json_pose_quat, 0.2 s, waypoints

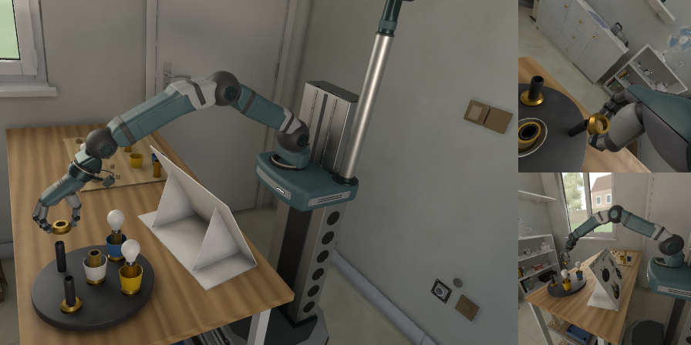R 799 41 165, -1 0 -100, 100 4 -1, 40, tips 15 18 124, 21 74 125, 4 73 125. Base. Camera 878 967 796, -53 -73 -44, -84 52 14
{"arm": {"position": [0.799, 0.041, 0.165], "rotation": [0.001, -0.694, -0.720, 0.003], "gripper": 0.040, "thumb": [0.015, 0.018, 0.124], "index": [0.021, 0.074, 0.125], "middle": [0.004, 0.073, 0.125]}, "base": [0.000, 0.000, 0.000]}

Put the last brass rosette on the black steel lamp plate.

{"arm": {"position": [0.807, 0.051, 0.162], "rotation": [-0.002, -0.690, -0.724, -0.001], "gripper": 0.026, "thumb": [0.016, 0.034, 0.121], "index": [0.020, 0.063, 0.123], "middle": [0.004, 0.067, 0.123]}}
